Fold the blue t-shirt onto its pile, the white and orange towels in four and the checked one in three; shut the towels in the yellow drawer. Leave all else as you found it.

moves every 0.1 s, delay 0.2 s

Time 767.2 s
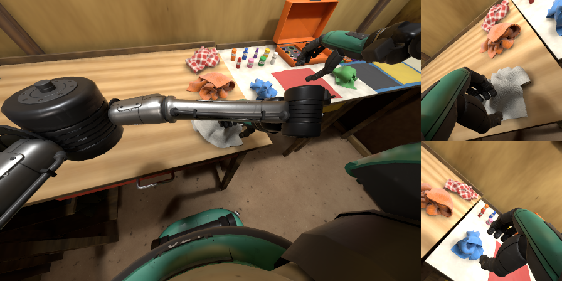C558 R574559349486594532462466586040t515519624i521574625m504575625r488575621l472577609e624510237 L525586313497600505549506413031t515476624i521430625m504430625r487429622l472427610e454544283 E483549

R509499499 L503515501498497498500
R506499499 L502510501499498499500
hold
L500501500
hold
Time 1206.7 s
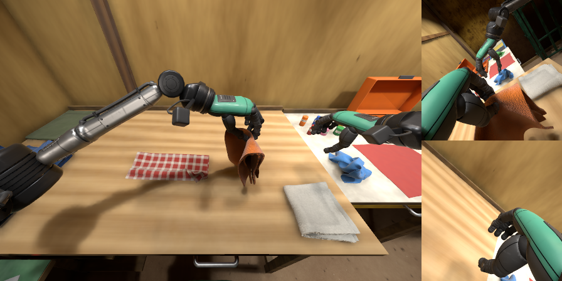C542 R584572329495595529486470594050t515514624i521579625m504580625r487580622l472582609e628545217 L524560321543590502410543496005t516459622i518438626m503439625r487445623l472444609e412556286 E500532

L482491501500495500500
L481491501500495500500
L481492501500495500500
L481493501500494500500
L481494502500494501500
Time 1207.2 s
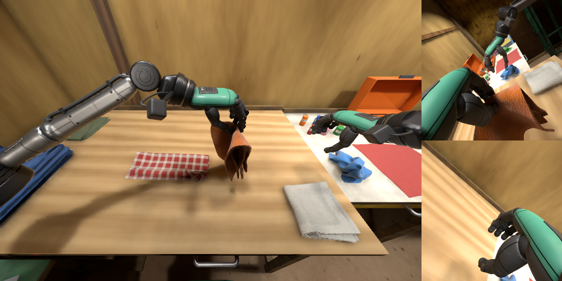C542 R584572329495595529486470594050t515514624i521579625m504580625r487580622l472582609e628545217 L514555322543590506411544488005t515459622i518438626m503439625r487445623l472444609e403553282 E500532

L480495502500494500500
L480496501500493500500
L480497501499493500500
L480497501500493500500
L480497501500493500500
